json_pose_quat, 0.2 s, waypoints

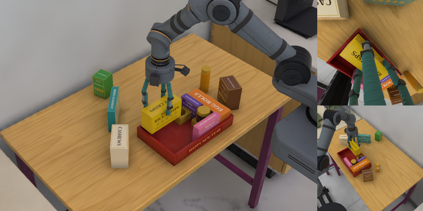R 579 231 127, 0 0 -100, 100 0 0, 81. Base. Camera -321 1092 1216, 54 -52 -66, -68 -73 2
{"arm": {"position": [0.579, 0.231, 0.127], "rotation": [0.001, 0.706, 0.708, 0.000], "gripper": 0.081}, "base": [0.000, 0.000, 0.000]}

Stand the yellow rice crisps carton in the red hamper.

{"arm": {"position": [0.579, 0.231, 0.120], "rotation": [0.000, 0.707, 0.707, -0.001], "gripper": 0.079}}
